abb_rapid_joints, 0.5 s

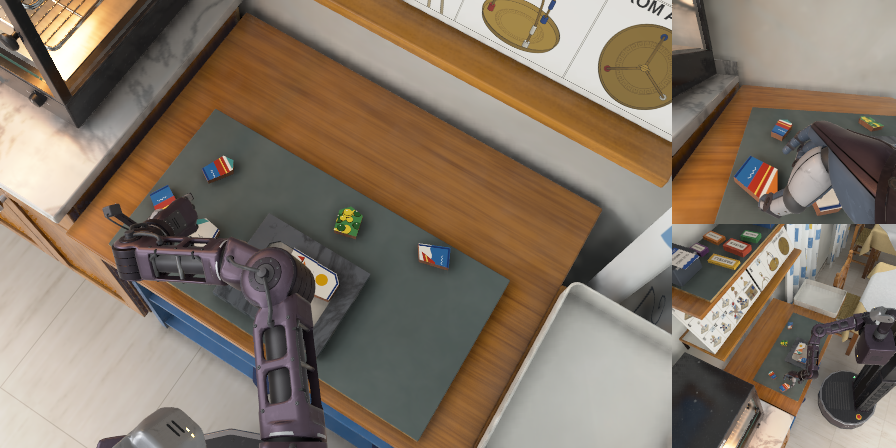R joints 88 -11 -114 79 45 -81 160, 544 166 62, 38 38 -84, 71 -71 0, 37, tips 13 5 104, 13 74 105, 5 36 63, -8 34 56, -18 33 50. Torso joints 658. Base. Camera 43 -194 1402, 37 4 -93, 18 -98 3
MoveAbsJ [87.9,-10.5,-113.6,78.9,44.6,-80.6,160.0], vmax, fine, tool0;
g_MoveTo 37.3;
Set_thumb [12.7,5.1,104.4];
Set_index [12.9,73.7,105.5];
Set_middle [5.3,36.4,62.6];
Set_ring [-7.9,33.6,55.6];
Set_little [-17.8,33.0,49.9];
Set_torso [658.2];
Set_base [0.0,0.0,0.0];

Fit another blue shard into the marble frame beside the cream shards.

MoveAbsJ [81.9,-13.2,-110.4,69.1,40.2,-79.3,154.6], vmax, fine, tool0;
Set_thumb [12.6,5.1,104.3];
Set_index [12.9,73.9,105.5];
Set_middle [5.3,36.4,62.7];
Set_little [-17.7,33.1,50.0];
Set_base [0.0,0.2,0.0];
